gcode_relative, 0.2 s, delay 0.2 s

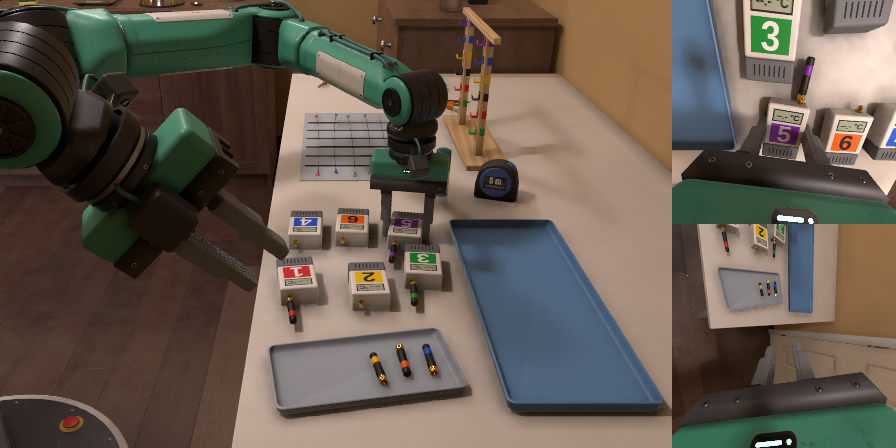R 699 252 236, 18 68 -71, 27 66 70, 26. L 422 660 18, -1 0 -100, -71 -70 0, 49. Camera 1109 34 506, -72 52 -46, 58 81 0

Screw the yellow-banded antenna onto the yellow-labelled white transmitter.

T1 G91 G1 X0.2 Y-0.3 Z-0.1 A-0.2 B0.0 C0.1 S25.6
T2 G91 G1 X0.0 Y0.0 Z0.0 A0.0 B0.0 C0.0 S66.1
